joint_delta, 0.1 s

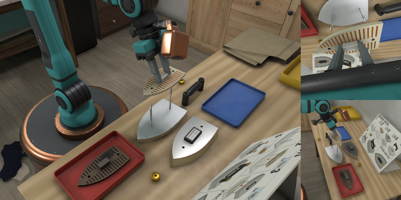R joints -8 -15 111 0 62 1, 587 69 204, 37 5 -93, -11 99 0, 35. Camera 1006 -390 668, -53 51 -68, 70 71 -1

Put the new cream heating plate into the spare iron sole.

R500500509500491500488
